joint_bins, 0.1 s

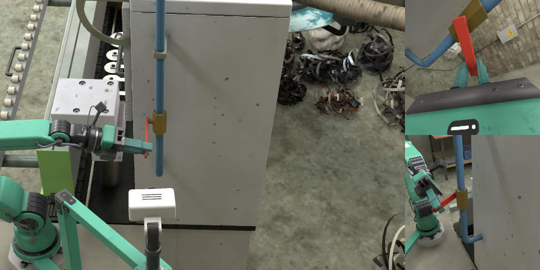R joints 41 -47 135 18 -65, 240 -211 1302, 72 -63 -27, -9 -48 87, 20. Camera -575 -1127 2526, 54 48 -69, 70 -71 5

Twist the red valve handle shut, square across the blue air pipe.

129 128 125 130 116 0
